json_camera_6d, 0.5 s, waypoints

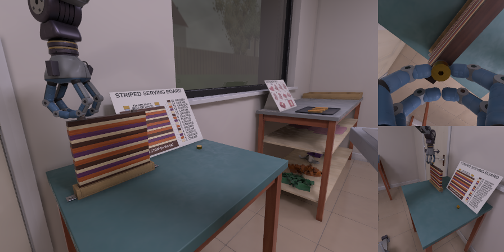R -287 -19 470, 4 97 22, 99 -2 -11, 22, tips 19 -19 130, 18 19 131, -18 8 128, -18 -8 128. Base. Camera 1132, -4 -97 -23
{"arm": {"position": [-0.287, -0.019, 0.470], "rotation": [0.098, -0.226, 0.969, 0.994, -0.019, -0.105], "gripper": 0.022, "thumb": [0.019, -0.019, 0.130], "index": [0.018, 0.019, 0.131], "middle": [-0.018, 0.008, 0.128], "ring": [-0.018, -0.008, 0.128]}, "base": [0.000, 0.000, 0.000]}

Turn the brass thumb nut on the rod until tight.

{"arm": {"position": [-0.274, -0.020, 0.473], "rotation": [-0.583, -0.155, 0.798, 0.811, -0.164, 0.561], "gripper": 0.032, "thumb": [0.019, -0.023, 0.130], "index": [0.018, 0.025, 0.131], "middle": [-0.018, 0.021, 0.130], "ring": [-0.018, -0.020, 0.130]}, "base": [0.000, 0.000, 0.000]}
